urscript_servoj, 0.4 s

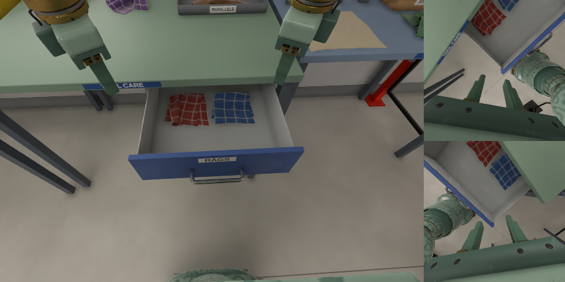R joints 142 32 -124 104 -89 85 -26, 508 -165 1021, 10 -1 -100, 86 -49 9, 50. L joints 140 38 -118 109 -94 91 -24, 488 176 1025, 9 0 -100, -85 -51 -8, 40. Torso joints 248. Base. Head -3 56. Camera 176 -4 1270, 56 -3 -83, -5 -100 0
servoj([2.4774, 0.5596, -2.1617, 1.8193, -1.5550, 1.4882, -0.4522]) # right
rq_move(140) # right
servoj([2.4410, 0.6592, -2.0655, 1.9037, -1.6462, 1.5825, -0.4169]) # left
rq_move(162) # left
set_torso([0.248])
set_base([0.000, 0.000, 0.0000])
set_head([-0.0533, 0.9786])

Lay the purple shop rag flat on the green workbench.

servoj([2.4759, 0.5562, -2.1613, 1.8184, -1.5555, 1.4879, -0.4484]) # right
servoj([2.4395, 0.6608, -2.0669, 1.9024, -1.6471, 1.5811, -0.4183]) # left
rq_move(161) # left
set_base([0.003, 0.009, -0.0001])
